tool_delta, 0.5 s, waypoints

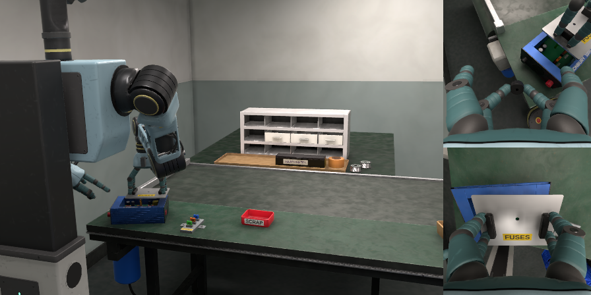R -267 490 1558, 0 100 0, 100 0 -3, 96, tips 19 -55 132, 19 57 132, -19 57 133, -19 -56 133. L -459 491 1560, 49 71 51, 72 0 -69, 112, tips 19 75 127, 19 -75 127, -19 -18 130, -19 18 130. Base. Camera 591, -1 22 98, 100 2 0

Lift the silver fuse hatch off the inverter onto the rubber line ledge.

R514630500500500523485t500537499i500441492m500441492r500557492 L500499500t500500500i500500500m500517493r500483493 B501500499
